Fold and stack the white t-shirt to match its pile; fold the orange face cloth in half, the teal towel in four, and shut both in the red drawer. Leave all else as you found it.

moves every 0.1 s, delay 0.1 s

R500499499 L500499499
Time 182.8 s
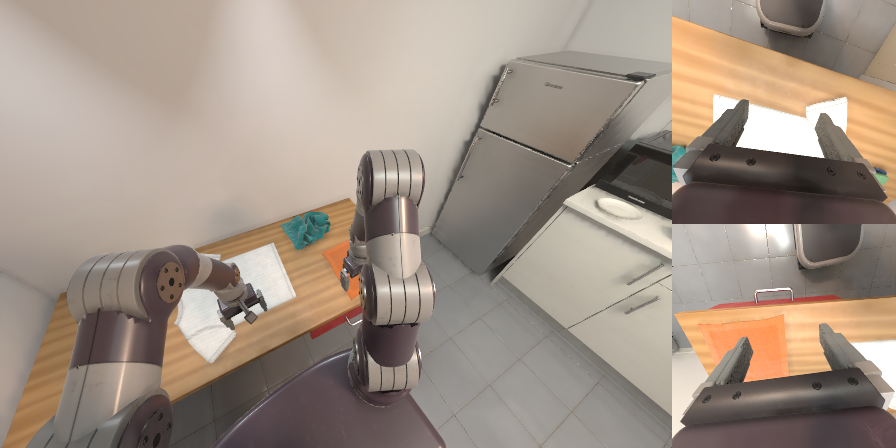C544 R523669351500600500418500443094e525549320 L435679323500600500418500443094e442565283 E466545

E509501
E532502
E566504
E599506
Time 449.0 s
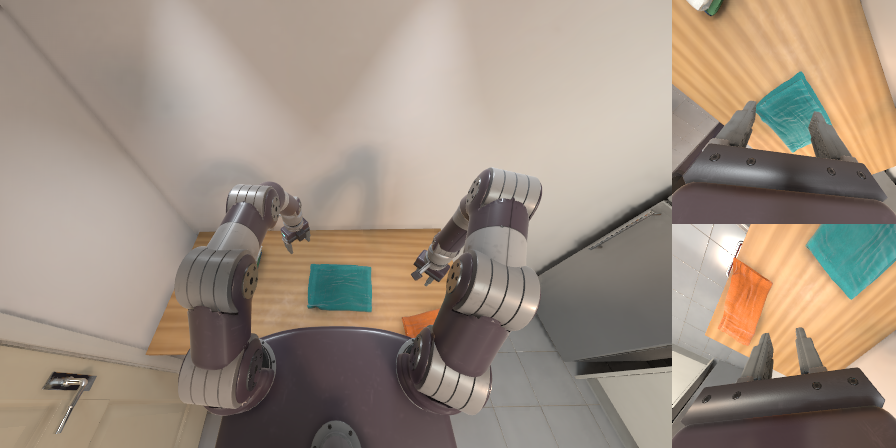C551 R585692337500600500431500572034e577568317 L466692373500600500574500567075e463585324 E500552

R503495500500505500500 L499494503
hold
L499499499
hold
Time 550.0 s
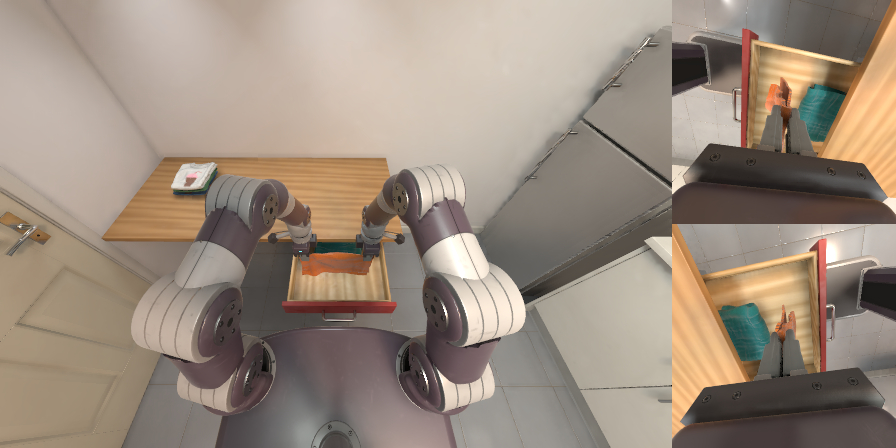C551 R532678350500600500502500400007e541563312 L477678349499600500498500600012e469566308 E500552

R501509495 L501509495
R502515493 L502515493
R502518492 L502518492
R502519491 L502519492
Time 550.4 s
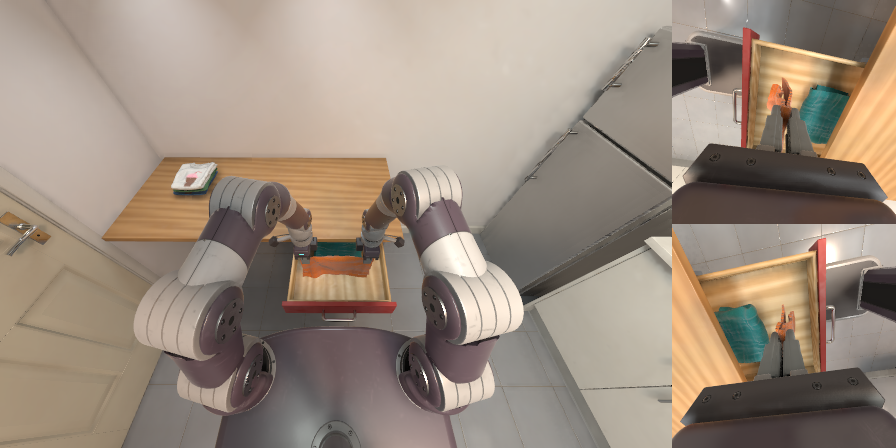C551 R533683349500600500502500400007e540567314 L478683348499600500498500600012e470569309 E500552

R503519491 L502520491
R503520491 L502520491
R502520491 L502520491
R502520491 L502520492
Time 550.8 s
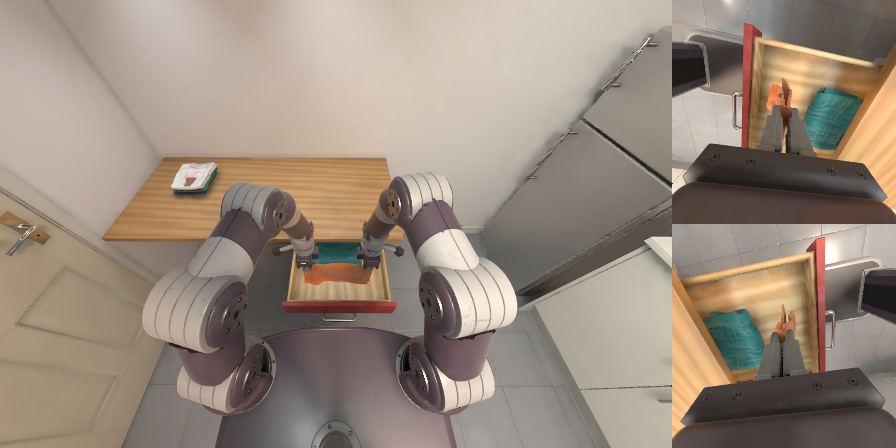C551 R534692345500600500502500400007e540572317 L479692344499600500498500600012e472575312 E500552

R502519491 L502520491501500499500
R502519491 L502519491
R502519490 L501519490
R501519489 L501519489
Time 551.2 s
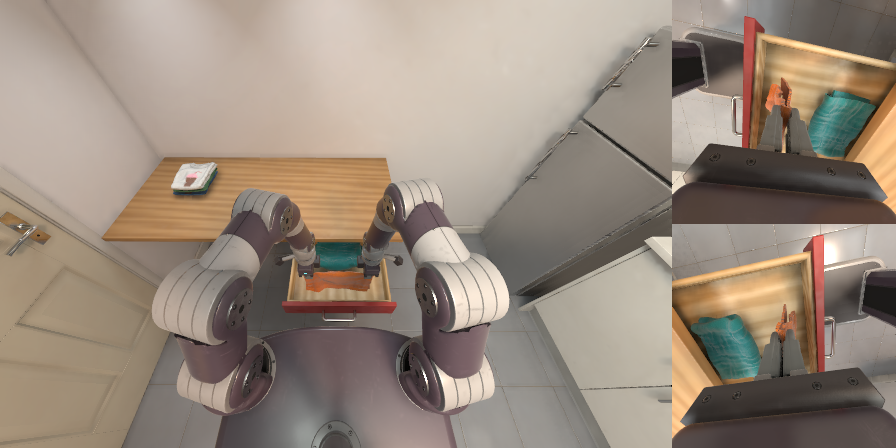C551 R535701342500600500502500400007e539579320 L480701341500600500498500600012e473581314 E500552

R500519488 L500519488
R500518488 L499518488
R500518488 L499518489
R500519492 L500519492
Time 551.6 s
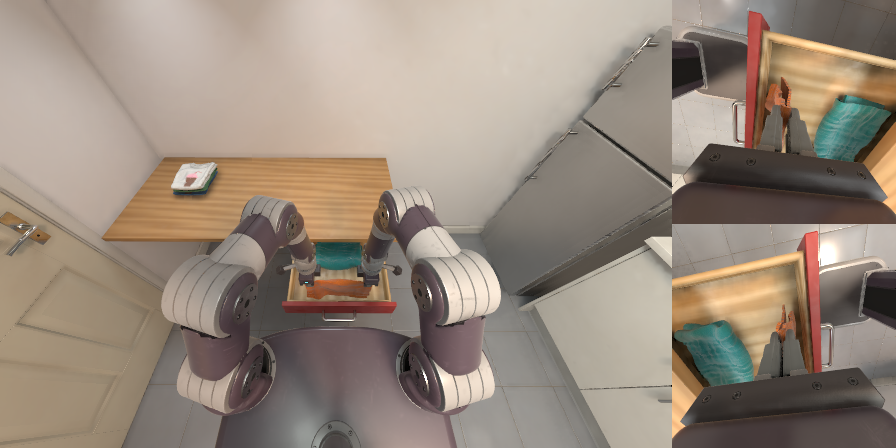C551 R535710337500600500502500400007e538585322 L480711336500600500498500600012e474587315 E500552

R500519497 L500519498
R500517507 L500517506
R500514514 L500514513
R501513516 L500513516
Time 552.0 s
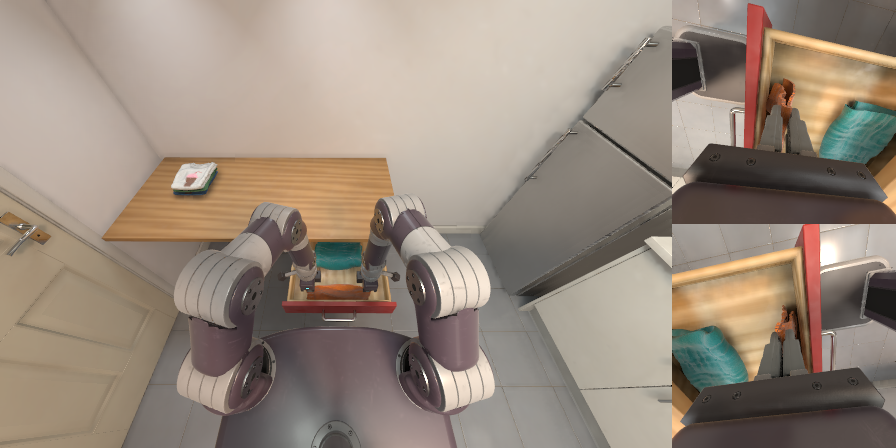C551 R535717338500600500502500400007e538593325 L480717337500600500498500600012e475594318 E500552

R501514515 L501513516
R501512512 L501512513
R501509508 L500509509
R500504504
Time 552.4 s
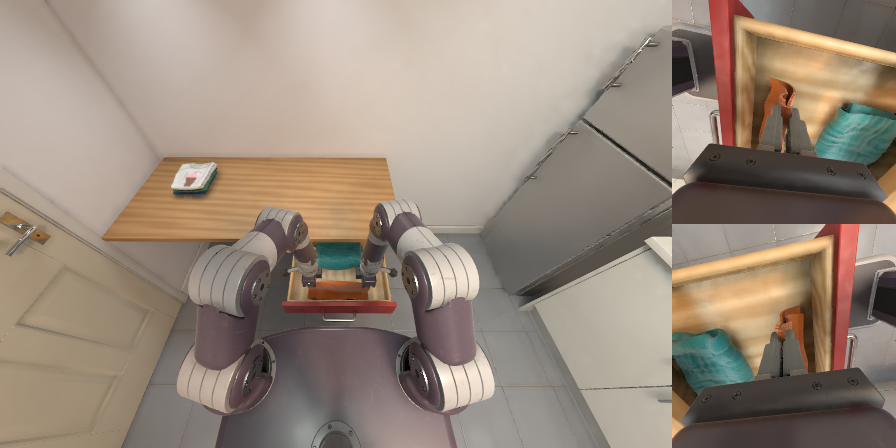C551 R535723344500600499502499400007e538599327 L480723343500600500498500600012e474600321 E500552

hold
L500499499
hold
hold
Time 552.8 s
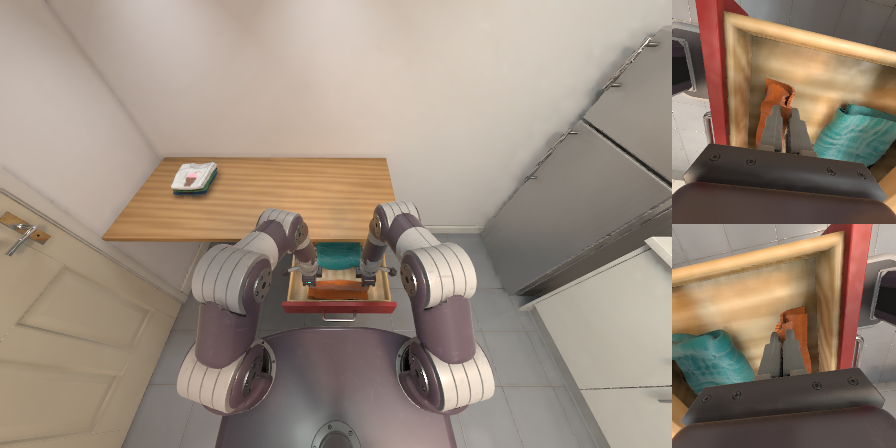C551 R535724345500600500502500400007e538599327 L480724344500600500498500600012e474601321 E500552

hold
L500499500
R500499500 L499499500
hold
hold
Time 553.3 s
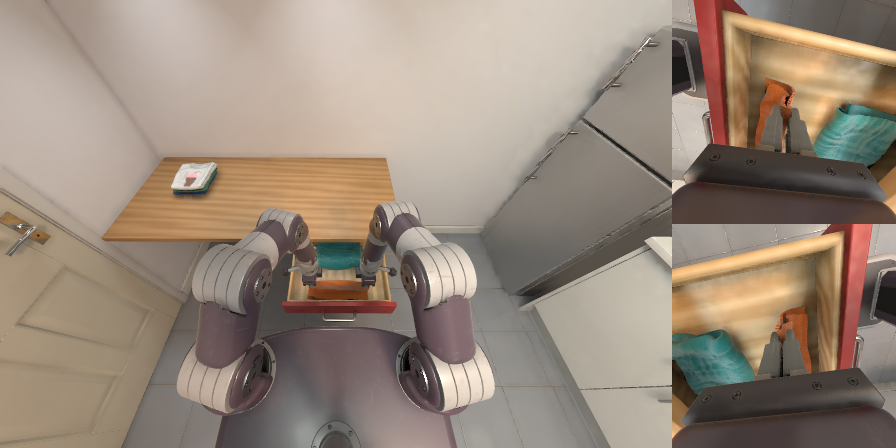C551 R535724345500600500502500400007e538599327 L480724344500600500498500600012e474601321 E500552

hold
R500502502 L500502502
R500505505 L500505505
R500508508 L500509508
R501511509500501500500 L501511510
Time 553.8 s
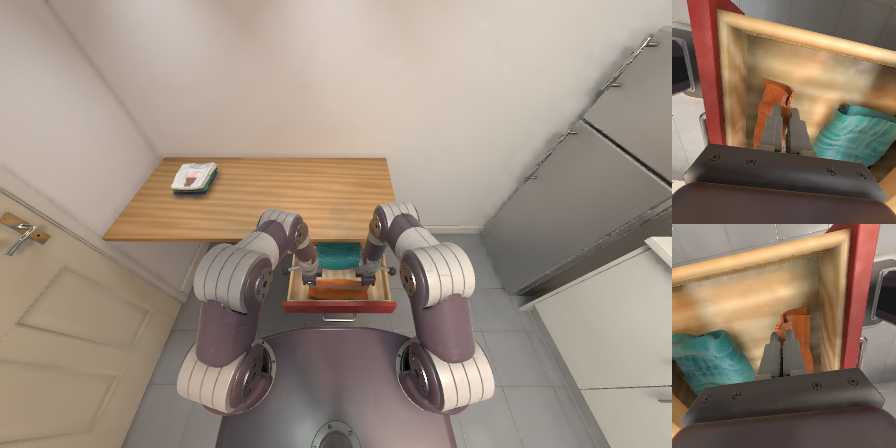C551 R535725347500600500502500400007e539602328 L480726346500600500498500600012e474604323 E500552

R501511511 L501511511
R500511511 L500511510
R500511511501500500500 L500511510500501501500
R501512511 L501512511
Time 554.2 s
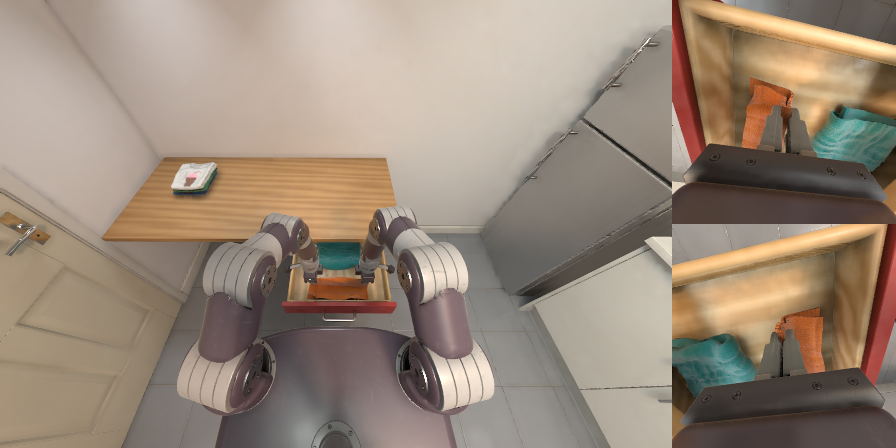C551 R535731352500600500501500400007e539608330 L480731351500600500499500600012e474610324 E500552

R501512511 L501512511500500500500
R500512511 L500512511
R500512510 L500512510
R501511510 L500511510
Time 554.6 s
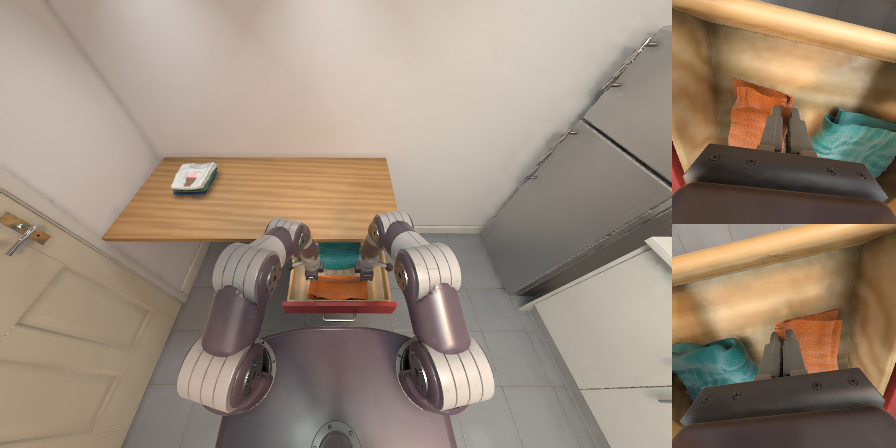C551 R535736356500600500501500400007e540615331 L480736356500600499499501600012e474617326 E500552

R501509508 L500509508
R500507506 L500507506
L500503503
R500501501
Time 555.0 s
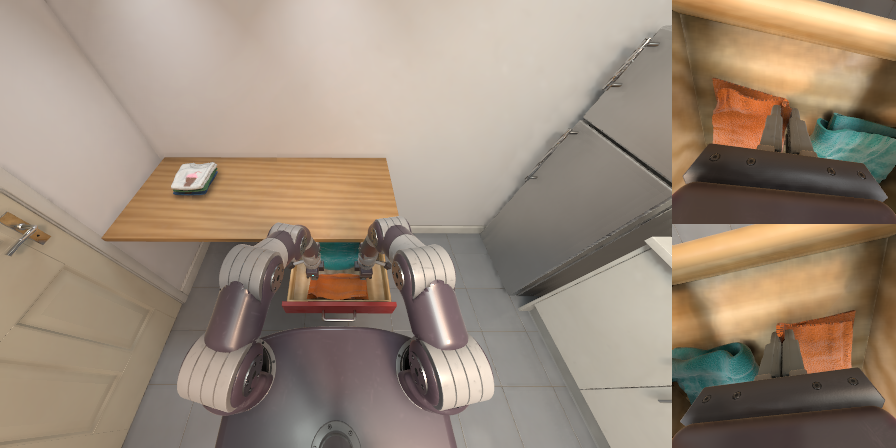C551 R535740360500600500501500400006e540619332 L480740359500600500499500600012e473622327 E500552

hold
hold
R500500501500500500510 L500500501500500500510
R500499503500499500516 L500500502
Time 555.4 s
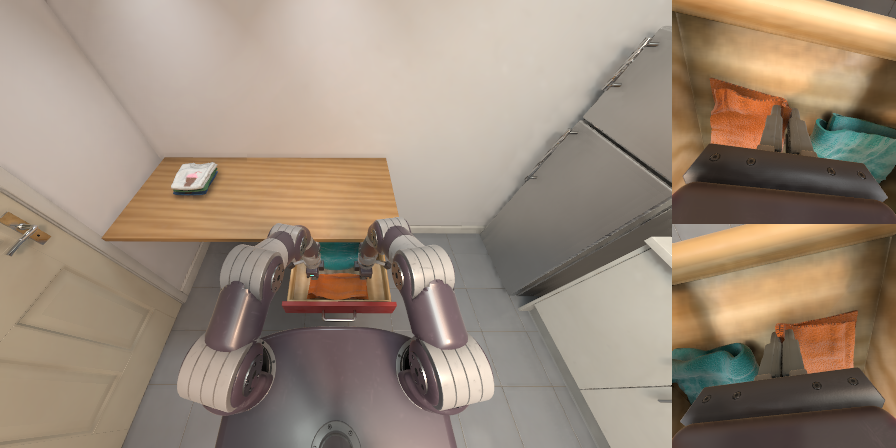C551 R535740360500600500501500400009e540619332 L480740359500600500499500600015e473622327 E500552

R500499504 L500499503
R500498503501500500506 L500498503501499500506
R500498502 L500498503
R500498503500500500506 L500499503500500500506
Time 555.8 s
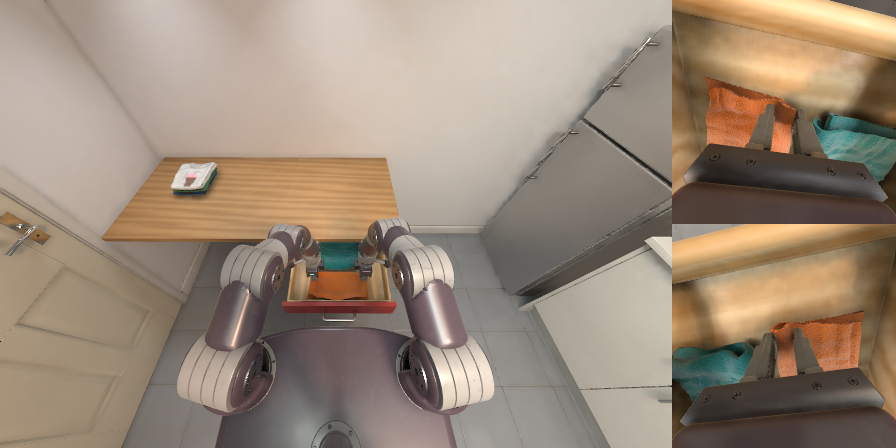C551 R535740362500600500502500400028e540619332 L480740360500600500498500600028e473622327 E500552

R500499503 L500499503
R500500503 L500499502
L500499501
hold
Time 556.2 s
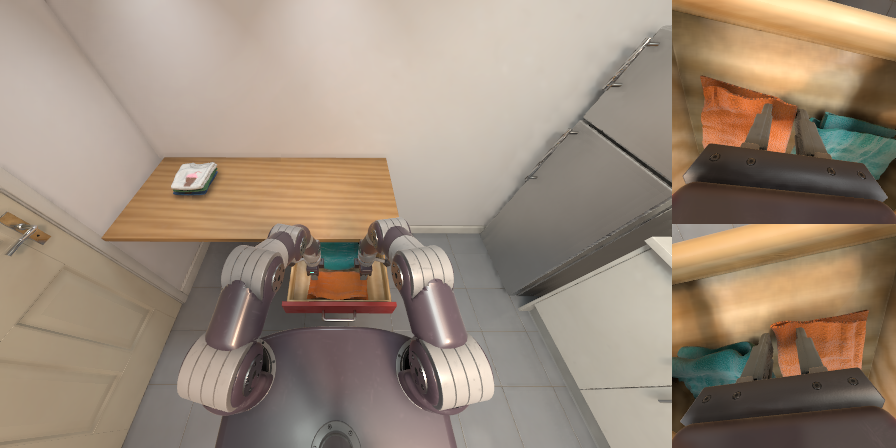C551 R535740363500600500502500400034e540620332 L480740362500600500498500600034e473623327 E500552

hold
hold
hold
R500490499 L500492499
R500479499 L500483499
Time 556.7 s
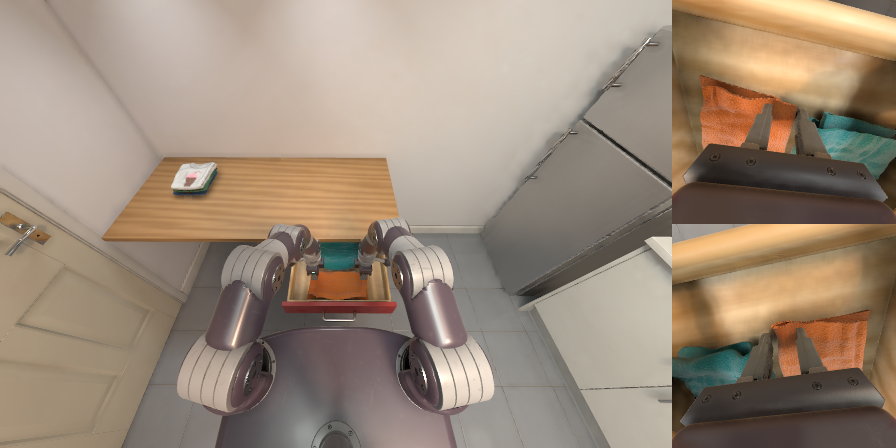C551 R535740363500600500502500400034e540619332 L480740362500600500498500600034e473622327 E500552

R500469499 L500473499
R500464498 L499468498500500500503
R500463495500503500500 L497465497
R500466491500506500496 L494466496
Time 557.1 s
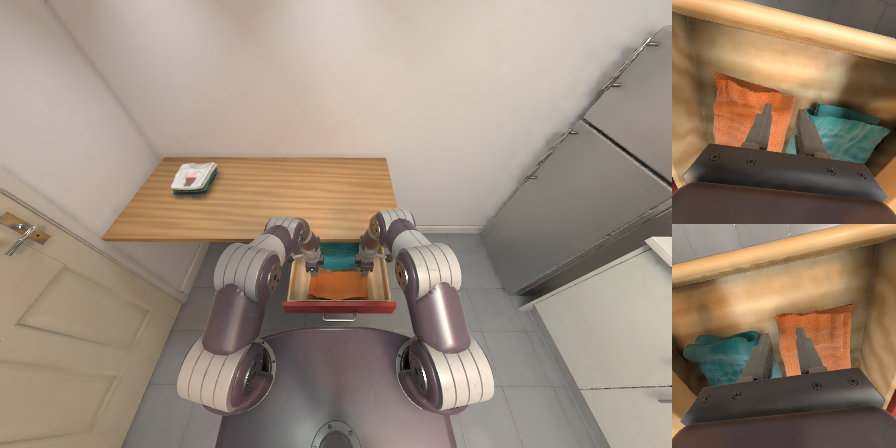C551 R535727363500600501501501400034e540605331 L480729362500600500498500600037e473609327 E500552

R501471487500510500500 L490467493
R501475485499513500496 L487468491500500500506
R501478484499514500500 L485470489
R501478484500514500497 L484471489
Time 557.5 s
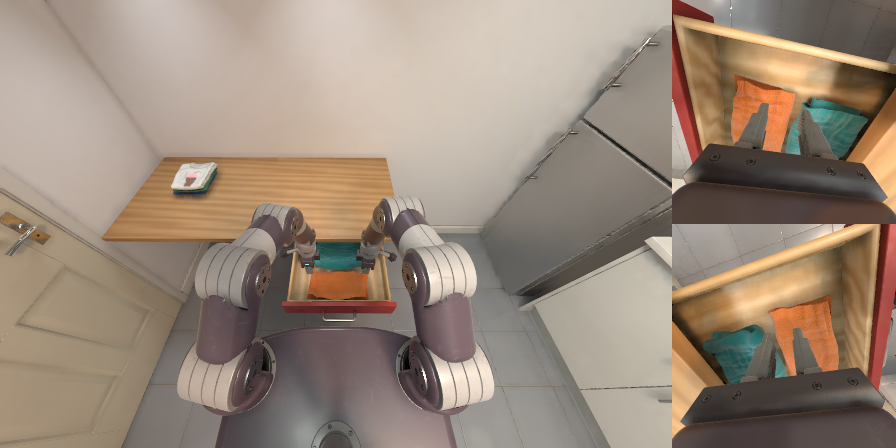C551 R536715358500600501486501401027e541593328 L476715359500600501498499600043e469596324 E500552

R501478483500514500500 L483472489
R501478483499514500497 L482472489499500500505
R501479483499514500500 L483472488
R501479484500514500500 L483472489
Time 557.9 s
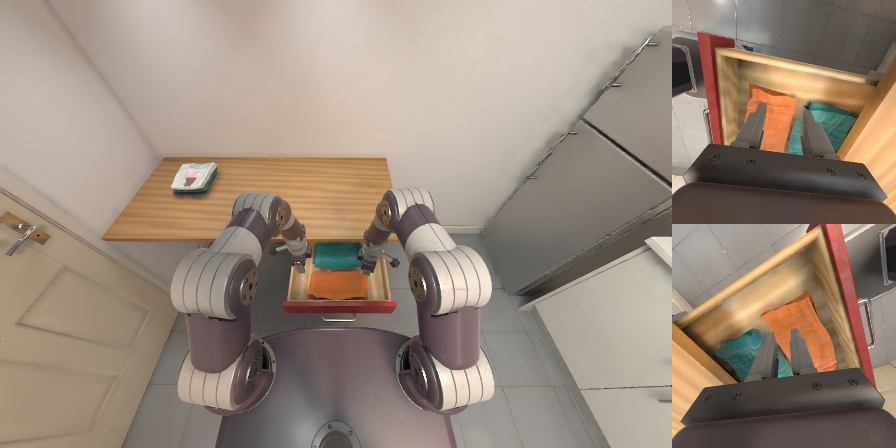C551 R536706351500600501466501406021e541583324 L469703355500600501498499600048e464584319 E500552

R501482486500511500500 L486477490
R501486489499508500500 L489482492
R501493494499505500500 L494490496
L498496499500500501503
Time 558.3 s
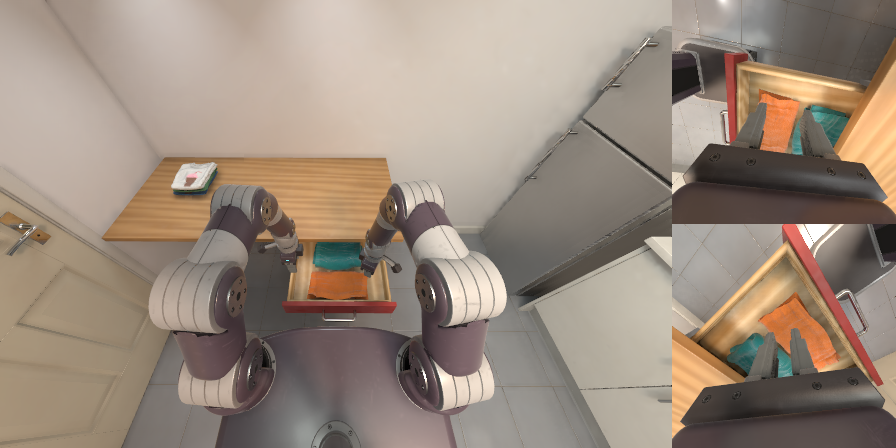C551 R537699346500600501452500412021e542577321 L463695351500600500498500600048e461577316 E500552

hold
L501500499500500500500
R500499499
hold
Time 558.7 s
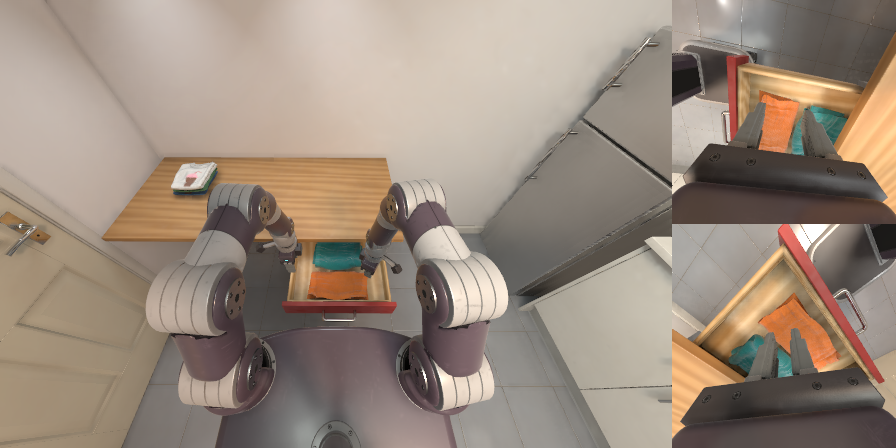C551 R537699346500600500451500413021e542577320 L463695351500600500498500600051e462577316 E500552

hold
R497500494500504500497
R494502487500508500493
R490503480500512500500
